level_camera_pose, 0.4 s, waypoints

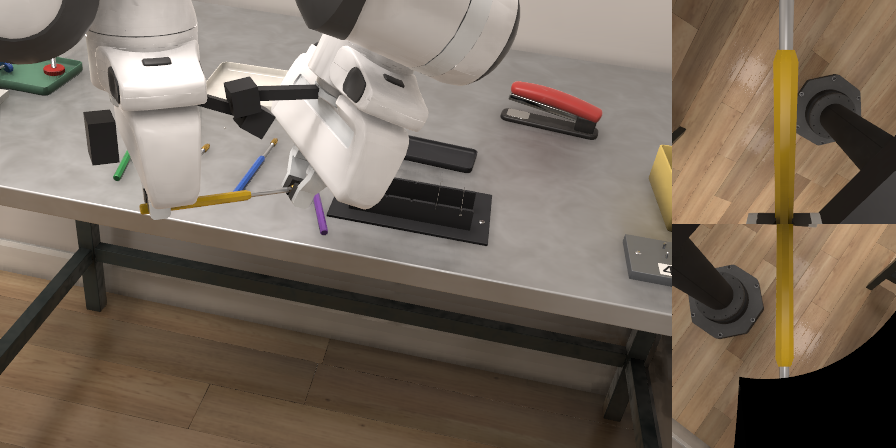R -4 387 637, -38 91 -18, -37 3 93, 7. L -131 379 588, 5 99 -11, 37 -12 -92, 8. Camera 516, 5 56 83, 100 -8 0
R499597409462591482463503593007 L467595397505599489537488408008

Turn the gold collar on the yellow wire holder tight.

R499597409471587459465530589000 L467595397493598517537519409000
